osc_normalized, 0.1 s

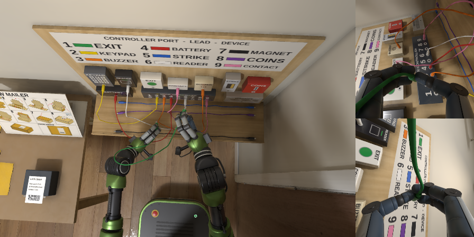R 600 -18 438, 78 53 34, -49 17 86, 0, tips 0 -8 128, 12 3 129, -12 11 129. L 600 75 179, 72 -69 4, 22 17 -96, 0, tips 0 8 127, 12 -8 129, -12 -11 130. Base. Camera 394 -37 1268, 22 3 -98, 5 -100 -2

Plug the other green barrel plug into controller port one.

[0.023, 0.085, -0.108, -0.058, 0.033, 0.034, 1.00, 0.000, 0.000, 0.000, 0.000, 0.000, 0.000, 0.000, 0.000, 0.000, 0.106, 0.057, -0.071, 0.099, -0.041, -0.042, 1.00, 0.000, 0.000, 0.000, 0.000, 0.000, 0.000, 0.000, 0.000, 0.000, 0.000, 0.000, 0.000]
